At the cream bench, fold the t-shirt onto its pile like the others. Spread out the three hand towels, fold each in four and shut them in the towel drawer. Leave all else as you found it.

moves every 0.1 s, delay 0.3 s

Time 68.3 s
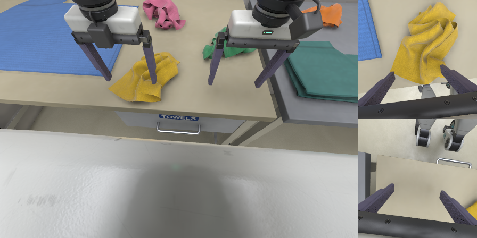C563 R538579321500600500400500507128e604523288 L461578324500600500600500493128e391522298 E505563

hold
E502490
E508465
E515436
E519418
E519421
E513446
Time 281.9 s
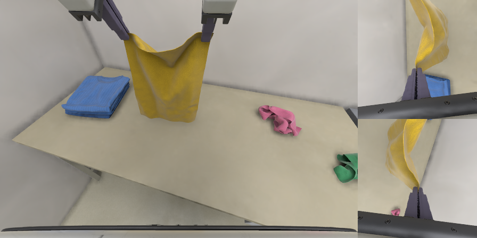C550 R513535356507578562506438578002e572476275 L457535362507578562493562422002e391507284 E500550

R492499519505503499500 L491499524505502499500
R491499518505503499500 L490500524505502500500
R492500518504502499500 L490500524504503500500
R492500519504502500500 L491500525504503499500
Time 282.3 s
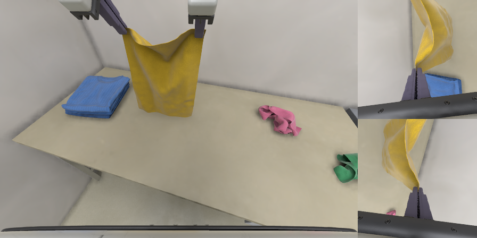C550 R510535365511574566509433573002e564477278 L453535373511574566491567426002e390510284 E500550

R492500519504503500500 L492499525505503499500
R492500518505503499500 L491499524505503499500
R492499518505503499500 L490499524505502499500e501503502
R492499518504502500500 L490500525504502499500
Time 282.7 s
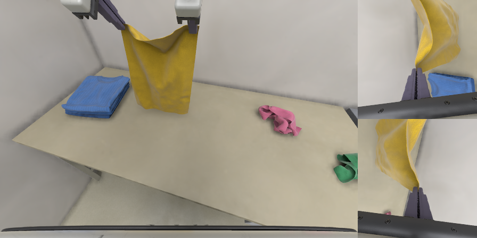C550 R506535373514570570512429569002e557480281 L448535384514570570488571431002e390514286 E500550

R492499519504502500500 L491500525504503500500
R492500519505503499500 L492500524505503500500
R491500518505503499500 L491499524505503499500
R491500518505503500500 L490499524505503499500
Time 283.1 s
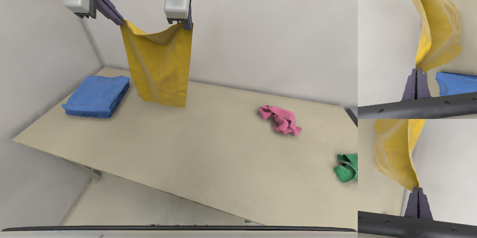C550 R503534380517566573514425565002e549484285 L444535394518566573487575435003e391516288 E500550

R492500519504502500500e485517511 L490499525505502499500
R492500519504502499500e486521513 L491500525504502499500
R493500517504503499500e486521511 L492500523504503500500
R495500510e491513506 L495500514
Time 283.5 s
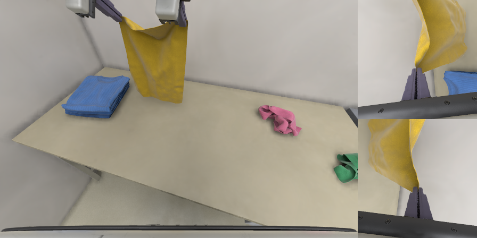C550 R499535388521561576516421559002e541490288 L440535405522561576484579441003e394519291 E500550

R498500503502500500500
hold
hold
hold
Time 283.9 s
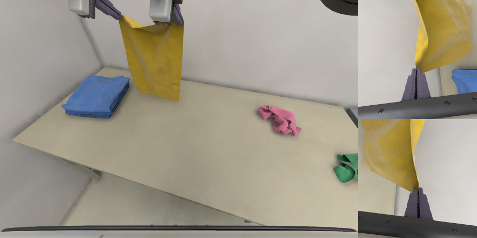C550 R497535394524557578517418555002e537496291 L437535413524558578483582445003e397520293 E500550

R500500500
L500500500
hold
hold
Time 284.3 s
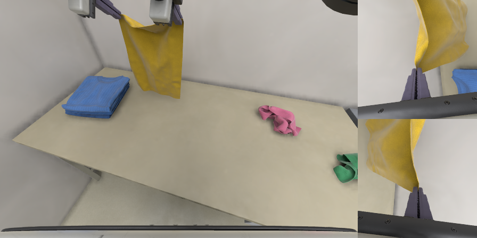C550 R497535394524557579517418555002e537496291 L437535412524558578483582445003e397520293 E500550

hold
hold
hold
hold
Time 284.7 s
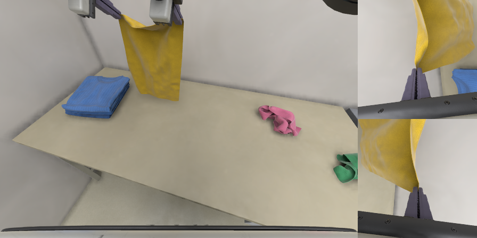C550 R497535394524557579517418555002e537496291 L437535412524558578483582445003e397520293 E500550

hold
hold
hold
hold
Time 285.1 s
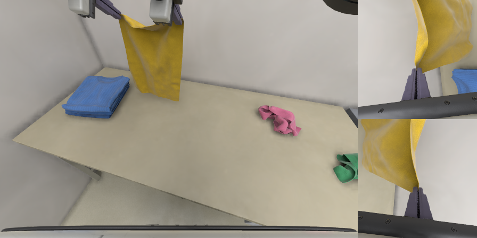C550 R497535394524557579517418555002e537496291 L437535412524558578483582445003e397520293 E500550

hold
hold
hold
hold
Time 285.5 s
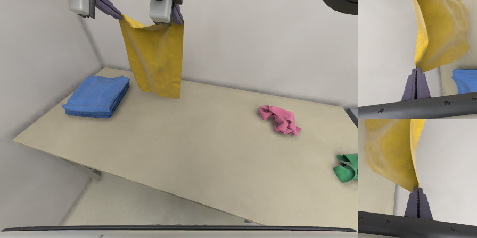C550 R497535394524557579517418555002e537496291 L437535412524558578483582445003e397520293 E500550

hold
hold
hold
hold
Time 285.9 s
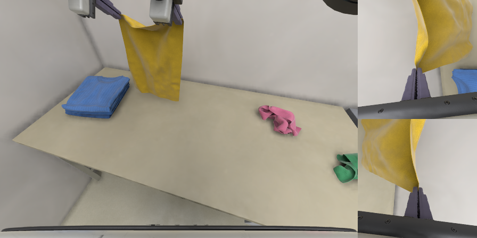C550 R497535394524557579517418555002e537496291 L437535412524558578483582445003e397520293 E500550

hold
hold
hold
hold
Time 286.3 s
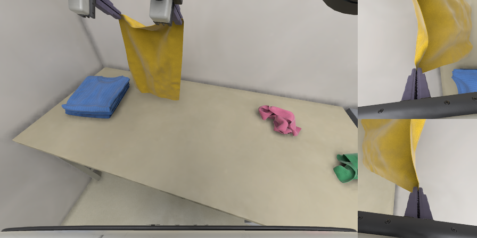C550 R497535394524557579517418555002e537496291 L437535412524558578483582445003e397520293 E500550

hold
hold
hold
hold
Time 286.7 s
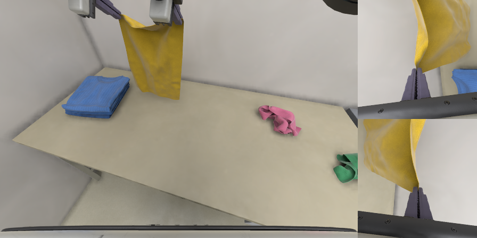C550 R497535394524557579517418555002e537496291 L437535412524558578483582445003e397520293 E500550

hold
hold
hold
R501514498499500500500 L497514497
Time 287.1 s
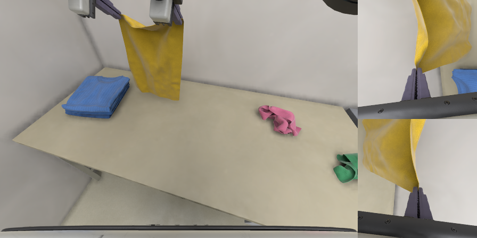C550 R497535394524557579517418555002e537496291 L437535412524558578483582445003e397520293 E500550

R501527495498500501500 L493527495499499500500
R500530492498499501500 L491531492498499500500
R499526488498499500500 L492526488497499501500
R498521484497500501500 L493521484496500501500
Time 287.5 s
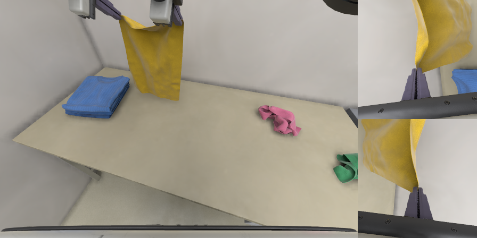C550 R497539393524558578517419556002e538497292 L436539412524558578483582445003e394523292 E500550

R496517481495500502500 L494518480495500501500e487500490
R493515477494500502500 L493515476495500502500
R491513473494500501500 L492513473494500502500
R491512471495500501500 L492513472494500501500
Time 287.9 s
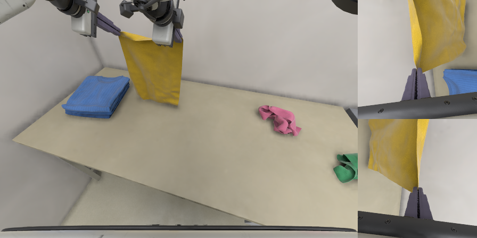C550 R496551386522562575518422560002e542496293 L433551405522562575483578440003e388526287 E500550

R492513472495500502500 L492513473495500501500
R493514474495500502500 L492514473495500502500
R492514474495500501500 L492514474495501502500
R492514473495500501500 L492514474495501501500
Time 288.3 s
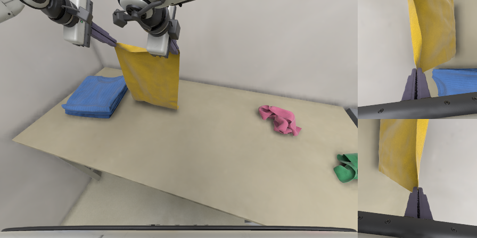C550 R492557374520568570519427566002e543493291 L429557393520568570481573434003e381527281 E500550

R492514473495500501500 L492514474495500501500
R492514474495500501500e497497497 L493515474495500501500
R493516475495500501500e496497497 L494516475495500501500
R493517477495500501500 L493517476495500501500
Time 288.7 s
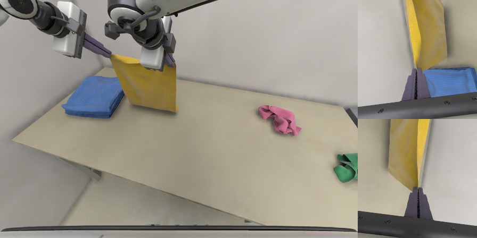C550 R489563362519574565520432571002e543492291 L426563381519574565479568429002e375528274 E500550

R493518478495501502500 L493518478494500502500
R494520479494501502500 L494519479494500502500e494500490
R494521480493500502500 L494521480494500502500
R494522480493500502500 L494522481494500502500
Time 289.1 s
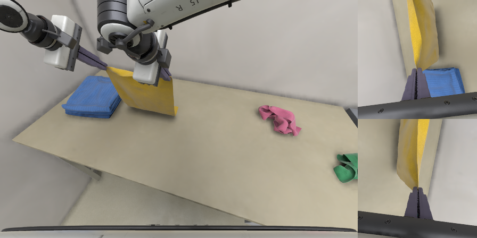C550 R486570352517578560522438575002e541492290 L423570370517579559478562425002e371530268 E500550

R494523481494500502500 L494524481493500502500
R495524481494500502500 L494524481494500501500
R495524482494500502500 L495524481494500501500
R494524481494500502500 L495523482494500502500
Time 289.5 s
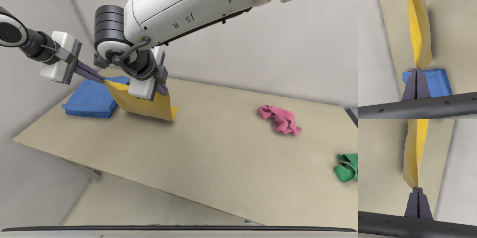C550 R483580343515584552524446581002e541495292 L420580361515584552477554419002e368531264 E500550

R494524481494499501500 L495523482494500502500
R495523482494499501500 L494523481494500502500
R495523482494500502500 L494523481494500502500
R494523481494500502500 L494523482494500502500
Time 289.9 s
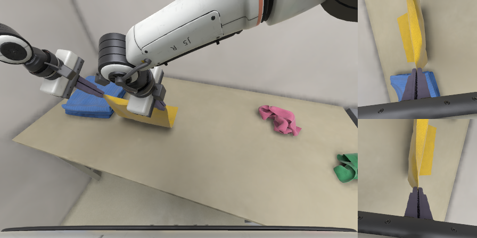C550 R481589335513588545525453585002e539499294 L418589354513588545475547415002e367534261 E500550

R495523481495500502500 L495524481494500501500
R495523482495500502500 L495523481494500501500
R494524482494500502500 L495523482494500502500
R494524482494500502500 L494524482494500502500e497501496
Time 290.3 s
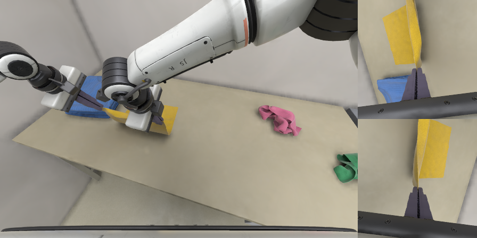C550 R478600327511592537525462589002e538504296 L416600345511592537474539411002e365536258 E500550

R495523482494500502500 L494524482494500502500e498501495
R495523481495500501500 L495523482496500501500e498504494
R495524482496500501500e492516503 L495524481496500501500e497504493
R494524482497500501500e496521505 L495523482497500501500
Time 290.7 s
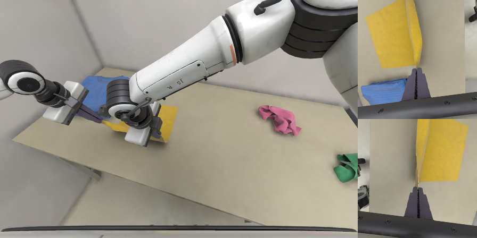C550 R476610319508595529526470592002e536510298 L413610337508595529474530408002e364537256 E500550

R495523482497500501500e496522505 L495524482497500501500
R495523482498500501500e496526505 L495524482497500501500
R494524482498500501500e498529505 L494524482497500501500
R494524482497500501500e498531504 L495523483497500500500
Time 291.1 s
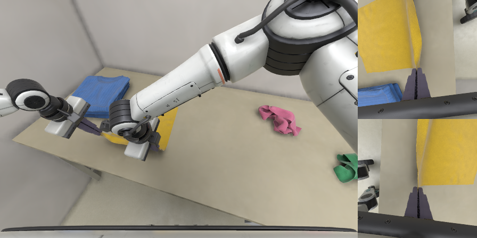C550 R474621311507597523527476593002e534519300 L411621329507597524473525407002e363539253 E500550

R495523482497500501500e499531503 L495523482497500501500
R495524482497500501500e500532502 L495523482497500501500
R495522484497500501500e499528500 L495522483e500504497
R497513490e499516500 L497514490499500500500e499500496
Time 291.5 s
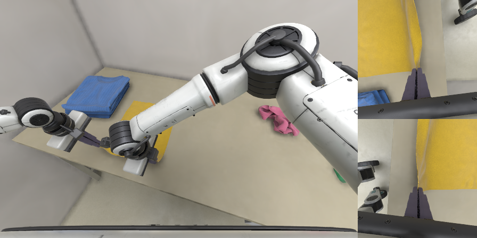C550 R471632303506598520527480594002e533532302 L409632321506598520473520406002e363541251 E500550

hold
L500500500
hold
hold
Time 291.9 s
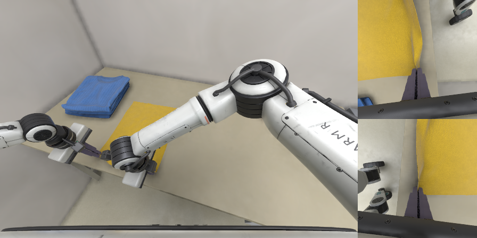C550 R470639297505598517527483595002e532540302 L407639315505598517473518405002e362542249 E500550

R500500500
R500502500500500500510 L500501500500500500510
R500505500500500500506 L500504500500500500505
R500505499500500500514 L499505498499500500513
R499502497e501506500 L499503497
